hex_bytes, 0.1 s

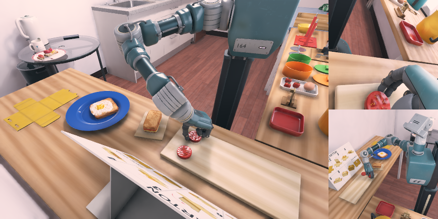R 103 468 416, 0 100 -1, 95 0 32, 45, tips 15 17 125, 24 76 126, 6 76 125, -10 40 66, -21 39 59. Base. Camera 498, -1 64 77, 100 2 0

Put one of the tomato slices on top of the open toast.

8447F98028008008008CA8008008008007F28008007F08008018007EC7FD8017ED800800800
